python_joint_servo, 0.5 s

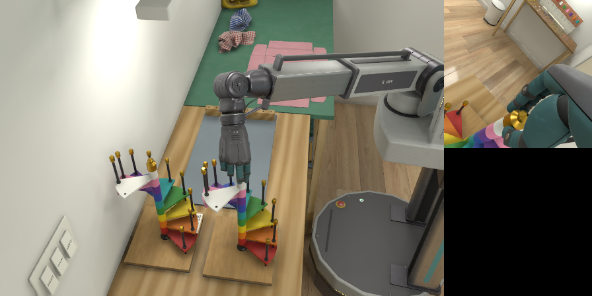R joints -45 106 252 33 -88 -60, 493 601 1148, 0 0 -100, -33 94 0, 19, tips 15 28 122, 24 60 122, 7 63 123, -8 31 76, -17 32 68. Torso joints 648. Base. Camera 290 1380 1966, 23 -71 -67, -96 -27 -4
arm.servo_j([-0.789, 1.849, 0.252, 0.576, -1.541, -1.045])
arm.gripper.move(0.019)
arm.move_thumb(0.015, 0.028, 0.122)
arm.move_index(0.024, 0.060, 0.122)
arm.move_middle(0.007, 0.063, 0.123)
arm.move_ring(-0.008, 0.031, 0.076)
arm.move_little(-0.017, 0.032, 0.068)
torso.move(0.648)
base.move(0.000, 0.000, 0.000)

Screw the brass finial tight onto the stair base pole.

arm.servo_j([-0.860, 1.872, 0.199, 0.229, -1.271, -0.357])
arm.gripper.move(0.003)
arm.move_thumb(0.015, 0.036, 0.120)
arm.move_index(0.023, 0.055, 0.121)
arm.move_middle(0.006, 0.060, 0.122)
arm.move_ring(-0.008, 0.029, 0.069)
arm.move_little(-0.016, 0.031, 0.061)
